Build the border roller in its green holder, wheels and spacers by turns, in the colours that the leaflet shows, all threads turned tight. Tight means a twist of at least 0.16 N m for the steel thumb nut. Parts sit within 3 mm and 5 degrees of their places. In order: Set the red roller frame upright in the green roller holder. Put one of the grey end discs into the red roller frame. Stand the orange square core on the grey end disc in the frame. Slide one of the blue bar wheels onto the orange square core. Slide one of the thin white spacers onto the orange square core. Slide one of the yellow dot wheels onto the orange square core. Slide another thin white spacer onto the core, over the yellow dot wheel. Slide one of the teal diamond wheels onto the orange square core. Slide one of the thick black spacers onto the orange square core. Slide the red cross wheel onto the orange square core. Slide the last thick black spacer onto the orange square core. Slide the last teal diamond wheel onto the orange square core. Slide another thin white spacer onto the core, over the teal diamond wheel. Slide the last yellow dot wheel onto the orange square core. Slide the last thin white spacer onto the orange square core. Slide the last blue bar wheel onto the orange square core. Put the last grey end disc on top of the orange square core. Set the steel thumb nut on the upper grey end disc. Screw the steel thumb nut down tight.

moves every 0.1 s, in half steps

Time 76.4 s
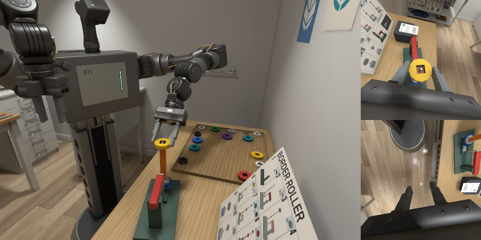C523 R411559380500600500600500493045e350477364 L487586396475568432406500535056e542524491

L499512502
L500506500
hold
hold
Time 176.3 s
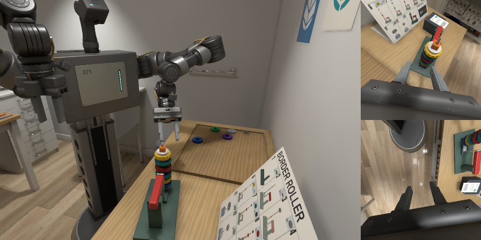C523 R410559380500600500600500493045e350477364 L494595418509571430401500487049e541519490

L570542594502536501503e567628749
L557540598500538500500e529600733
L548538602497538500505
L544540604497536500500
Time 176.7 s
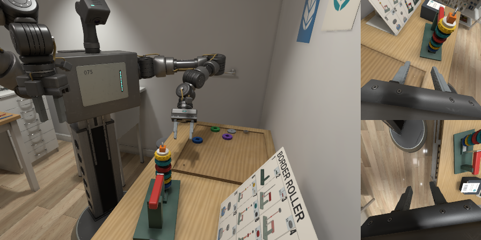C523 R410559381500600500600500493045e350477364 L506603436492571430401500511054e549539533

L543540608499536502503
L539542610499536502500
L535540609496536502500
L534540610496536502500
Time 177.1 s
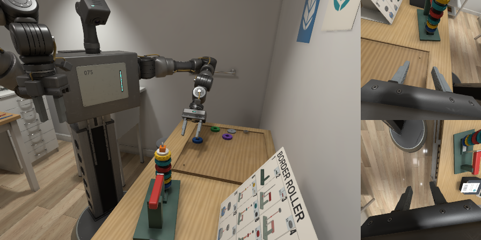C523 R411559380500600500600500493045e350477364 L513610457476570433406499534057e540545563

L532540612497536500505
L534542613499538502500
L533544605499534502500
L531548595499528502500
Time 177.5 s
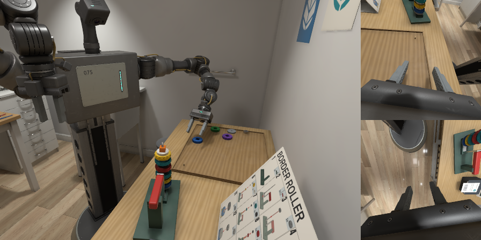C523 R411559380500600500600500493045e350477364 L520618478460568439416500555062e532546577

L526550578500520500500
L520550558500512500500
L515544538
L509532523
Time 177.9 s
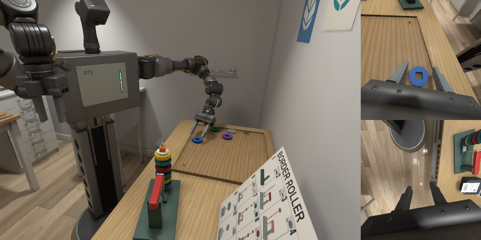C523 R411559380500600500600500493045e350477364 L524627490454568443422500562062e530547580

L505520512
hold
hold
hold
hold
